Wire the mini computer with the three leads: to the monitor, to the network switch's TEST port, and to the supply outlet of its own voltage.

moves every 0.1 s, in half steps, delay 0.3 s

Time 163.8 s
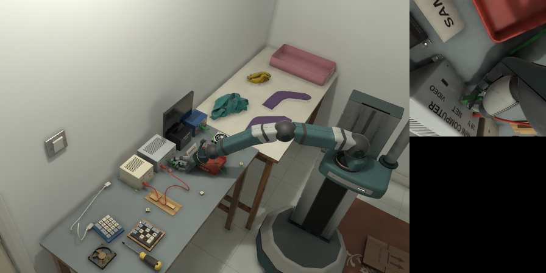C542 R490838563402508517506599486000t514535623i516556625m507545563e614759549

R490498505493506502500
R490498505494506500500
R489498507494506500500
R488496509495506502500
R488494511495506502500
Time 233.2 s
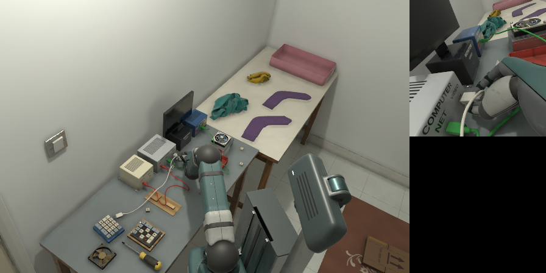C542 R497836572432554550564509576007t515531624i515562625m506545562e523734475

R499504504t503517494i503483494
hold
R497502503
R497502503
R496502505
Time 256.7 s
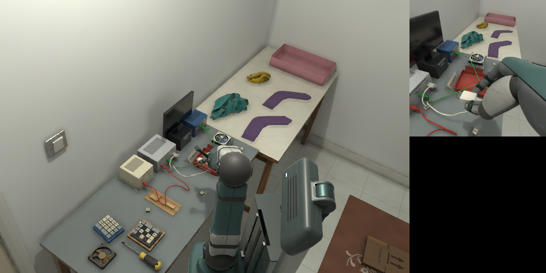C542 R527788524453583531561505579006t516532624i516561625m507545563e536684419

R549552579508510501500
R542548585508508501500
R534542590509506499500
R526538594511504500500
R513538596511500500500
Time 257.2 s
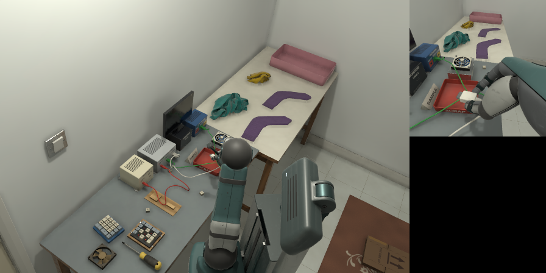C542 R542801543456580540571503571006t516532624i516561625m507545563e541693443

R498538595509498499500
R476536591506496500500
R457534587506492500500
R439530578504490499500
R430530566502488501500
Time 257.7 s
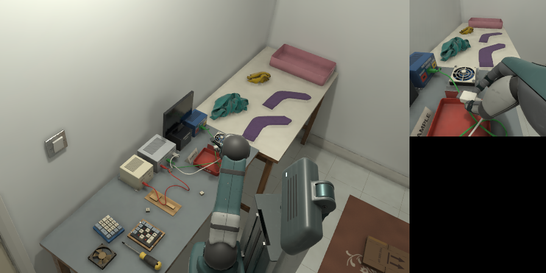C542 R546812569457577547572498570006t516532624i516561625m507545563e543709463

R429530556502488501500
R435532545502490501500
R446534534502492501500
R453536526502492501500
R462534518500494500500
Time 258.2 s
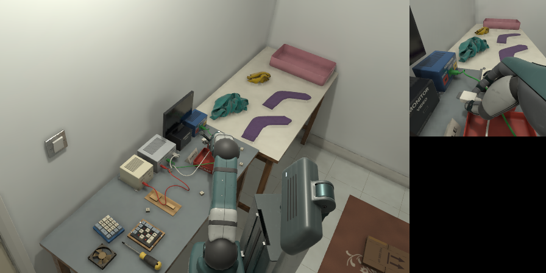C542 R530820589452576544565497576006t516532624i516561625m507545563e538725475

R468530512500496500500
R481518506
hold
hold
hold
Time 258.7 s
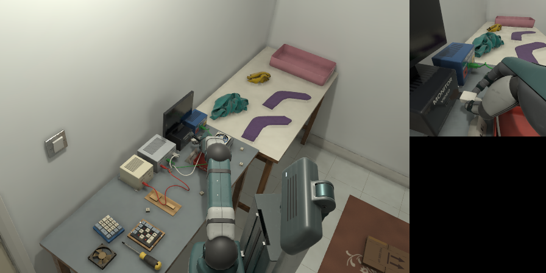C542 R518829596450576541560497580006t516532624i516561625m507545563e533737481

R494512504499500502500
R489524507
R488528509499500504500
R489524507501502504500
R495514502
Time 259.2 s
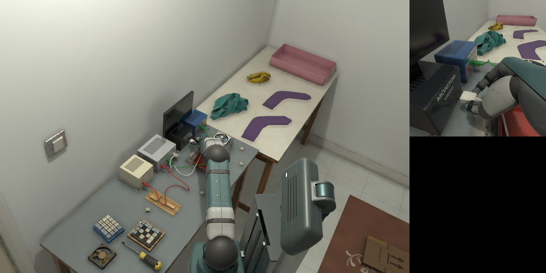C542 R517831596449576541560497580006t516532624i516561625m507545563e532739481

hold
R500500500
hold
hold
R497500501498500499500
R494500504
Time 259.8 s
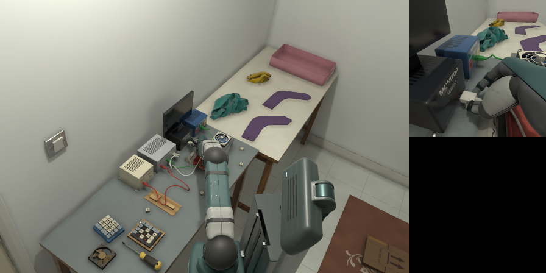C542 R515836598448574541561499579006t516532624i516561625m507545563e531744483

R492500504
R495500502500500500500
R497500503
R497500503
R497500501500500500500
R497500501
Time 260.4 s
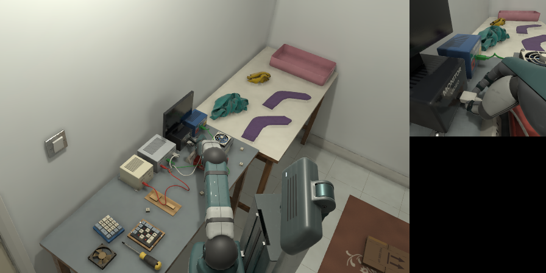C542 R514836598447575540560499580006t516532624i516561625m507545563e531744483

R497500501
hold
hold
hold
hold
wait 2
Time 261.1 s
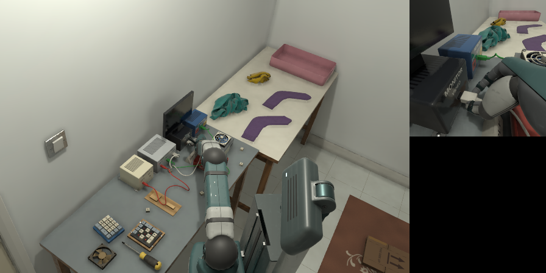C542 R513836599447575540560499580006t515532624i516561625m507545563e531745483

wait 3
R497502501
R497502503
hold
R497502501t504516495i503482493
R497504501
R497504503
hold
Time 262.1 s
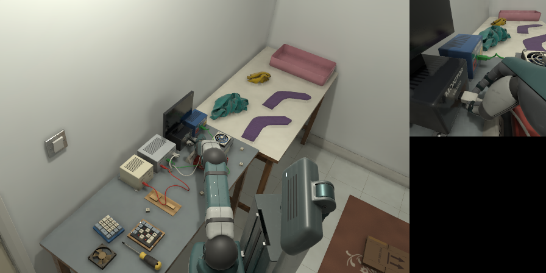C542 R513836599447575540560499580006t514532624i516561625m507545563e530745483

R497500503
hold
R497500503
Rt506517495
hold
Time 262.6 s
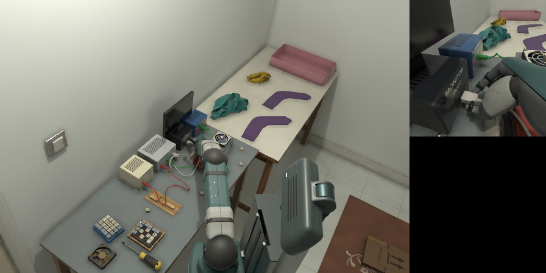C542 R513836599447575540560500580006t514532624i516561625m507545563e530746484

hold
hold
hold
hold
hold
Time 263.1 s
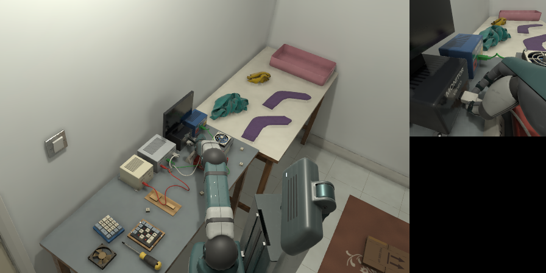C542 R513836599447575540560500580006t514531624i517560625m507545563e530746484

hold
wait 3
Rt507518494i502483494
R499502504501502503500t507520493i502482493
R501502504500504506500i502481493
R501500504500506506500t507520493
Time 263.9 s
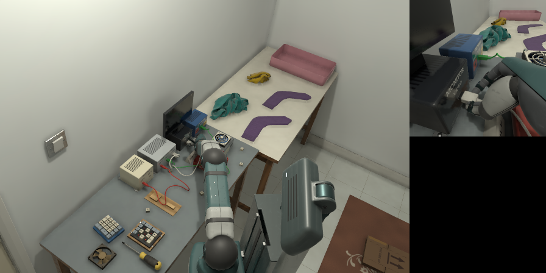C542 R513836599447575540560500580006t514531624i517560625m507545563e530746484

R498498506500506506500
R496500505501504504500
R494502504
R492502506500500500500
R490502505
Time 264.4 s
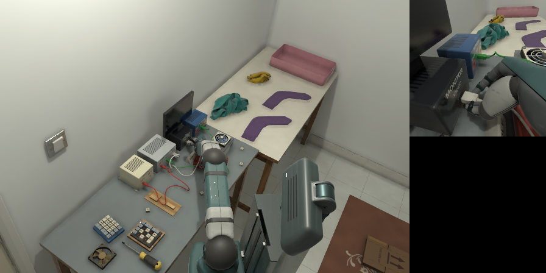C542 R512836599445572542563503578006t514531624i515560625m507545563e530746484

R492502506
hold
hold
hold
hold
